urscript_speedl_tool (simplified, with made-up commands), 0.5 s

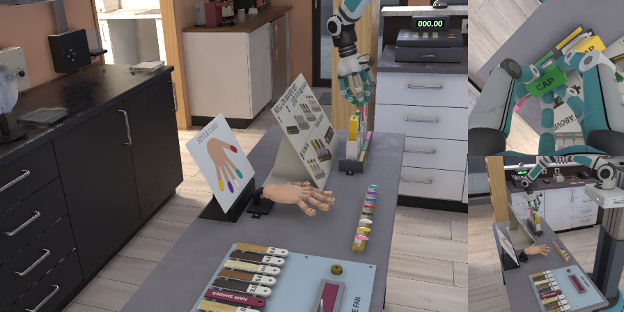R 387 508 1577, 24 95 -18, -87 29 39, 19, tips 0 -19 146, 32 -10 146, 7 15 145, -7 15 145, -29 -9 146. Base. Camera 725, -3 40 92, 100 6 0

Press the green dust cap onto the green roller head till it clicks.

speedl(in_tool([-0.042, 0.027, 0.007, -0.02, -0.11, -0.10]), a=5)
rq_move(248)
set_thumb([0.000, 0.000, 0.000])
set_index([0.000, 0.000, -0.002])
set_middle([0.002, -0.002, 0.000])
set_ring([-0.002, -0.002, 0.000])
set_little([-0.002, 0.002, 0.000])
set_base([0.000, 0.000, 0.000])
